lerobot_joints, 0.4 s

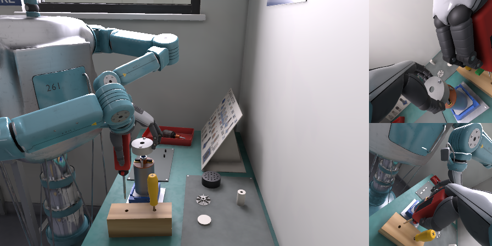R joints 61 29 -60 92 99 -85 -64, 398 -69 254, -3 5 -100, -49 87 6, 36, tips 16 20 124, 24 71 125, 7 71 125. L joints 90 14 -109 120 52 -102 132, 374 59 226, -2 4 -100, -92 -39 0, 64, tips 15 -4 125, 24 -82 125, 6 -83 125. Torso joints 433. Base. Camera 832 -575 619, -40 83 -38, 90 44 1
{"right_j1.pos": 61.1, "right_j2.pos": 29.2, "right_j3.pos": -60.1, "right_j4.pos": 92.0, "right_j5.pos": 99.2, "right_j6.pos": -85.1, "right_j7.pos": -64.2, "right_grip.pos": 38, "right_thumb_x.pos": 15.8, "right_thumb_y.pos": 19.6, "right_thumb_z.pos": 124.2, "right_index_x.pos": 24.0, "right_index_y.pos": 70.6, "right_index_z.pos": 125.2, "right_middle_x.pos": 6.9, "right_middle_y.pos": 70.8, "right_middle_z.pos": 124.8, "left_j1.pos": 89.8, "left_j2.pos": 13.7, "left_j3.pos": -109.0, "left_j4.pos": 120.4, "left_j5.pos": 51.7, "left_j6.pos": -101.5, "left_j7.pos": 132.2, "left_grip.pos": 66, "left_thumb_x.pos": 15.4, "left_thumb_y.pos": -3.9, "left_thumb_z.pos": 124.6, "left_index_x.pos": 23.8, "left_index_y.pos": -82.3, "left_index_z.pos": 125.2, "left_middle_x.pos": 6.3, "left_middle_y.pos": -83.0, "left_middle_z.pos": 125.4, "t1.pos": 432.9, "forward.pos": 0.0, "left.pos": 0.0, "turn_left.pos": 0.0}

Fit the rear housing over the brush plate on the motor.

{"right_j1.pos": 61.3, "right_j2.pos": 29.2, "right_j3.pos": -60.0, "right_j4.pos": 92.1, "right_j5.pos": 99.3, "right_j6.pos": -85.2, "right_j7.pos": -64.1, "right_grip.pos": 22, "right_thumb_x.pos": 19.0, "right_thumb_y.pos": 51.6, "right_thumb_z.pos": 114.2, "right_index_x.pos": 22.6, "right_index_y.pos": 58.4, "right_index_z.pos": 122.5, "right_middle_x.pos": 6.1, "right_middle_y.pos": 56.4, "right_middle_z.pos": 119.6, "left_j1.pos": 88.5, "left_j2.pos": 11.8, "left_j3.pos": -111.7, "left_j4.pos": 117.0, "left_j5.pos": 50.7, "left_j6.pos": -100.0, "left_j7.pos": 132.0, "left_grip.pos": 51, "left_thumb_x.pos": 15.9, "left_thumb_y.pos": -16.4, "left_thumb_z.pos": 124.7, "left_index_x.pos": 23.6, "left_index_y.pos": -75.2, "left_index_z.pos": 125.4, "left_middle_x.pos": 6.2, "left_middle_y.pos": -75.9, "left_middle_z.pos": 124.3, "t1.pos": 432.5, "forward.pos": 0.0, "left.pos": -0.1, "turn_left.pos": 0.0}
